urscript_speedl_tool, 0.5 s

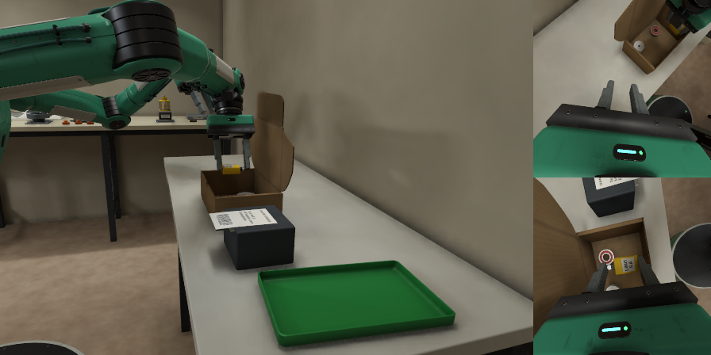R -73 210 841, 12 90 -42, -96 0 -27, 56. L -180 105 1120, 45 82 -35, -61 0 -80, 30. Base. Camera 1156, 1 27 96, 100 -3 0

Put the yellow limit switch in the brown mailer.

speedl(in_tool([-0.080, -0.035, -0.031, 0.00, -0.02, -0.02]), a=5) # right
rq_move(149) # right
speedl(in_tool([-0.001, -0.001, 0.000, 0.00, 0.00, 0.00]), a=5) # left
rq_move(186) # left
set_base([0.000, 0.000, 0.000])
